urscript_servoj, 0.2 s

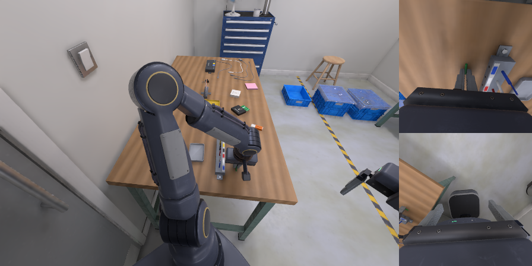R joints -34 27 -3 80 -16 85 35, 443 -49 991, 0 0 -100, 0 -100 0, 110. L joints 46 11 46 128 -56 48 86, 361 300 814, 17 19 -97, -75 66 0, 4. Torso joints 381. Camera 17 68 1397, 39 58 -71, 83 -56 0
servoj([-0.5947, 0.4659, -0.0492, 1.3937, -0.2765, 1.4749, 0.6023]) # right
rq_move(0) # right
servoj([0.7986, 0.1869, 0.7953, 2.2334, -0.9817, 0.8370, 1.5055]) # left
rq_move(245) # left
set_torso([0.381])

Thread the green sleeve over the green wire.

servoj([0.8011, 0.1744, 0.7993, 2.2295, -0.9622, 0.8418, 1.4923]) # left
rq_move(254) # left
